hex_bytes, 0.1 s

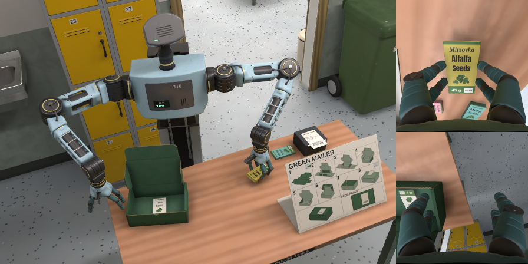R -479 1286 1059, 0 100 0, -100 0 -5, 112, tips 19 -66 131, 19 65 131, -19 66 131, -19 -66 131. L 173 1372 1286, 0 100 0, -61 0 79, 53, tips 18 34 131, 19 -35 131, -19 -35 131, -19 34 131. Base. Camera 2223, -5 65 75, 100 8 0

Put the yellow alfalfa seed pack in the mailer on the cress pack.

8008008008008008000008008008008008008008008008008008008009288037BF803805774A9F800800800800800800800800800800800800800800800
